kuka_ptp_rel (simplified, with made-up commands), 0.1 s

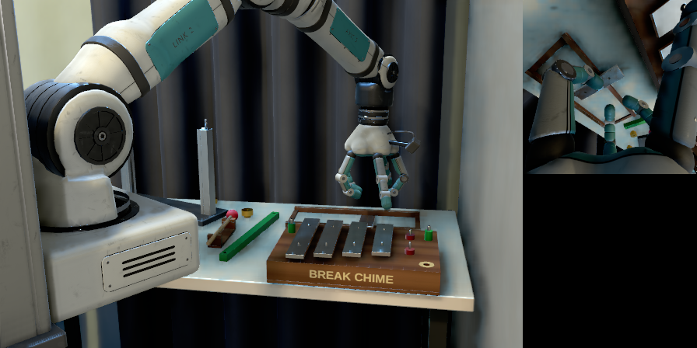R joints -4 51 69 -1 64 -121, 709 44 79, -8 -1 -100, -57 82 3, 41, tips 0 -29 133, 112 -36 130, 17 23 133, -17 23 133, -112 -36 130. Torso joints 628. Base. Camera -286 -704 448, 66 71 -25, 73 -69 -2

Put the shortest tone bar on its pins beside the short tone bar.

PTP_REL {A1 -0.60, A2 2.76, A3 -3.93, A4 -0.07, A5 1.87, A6 0.71}
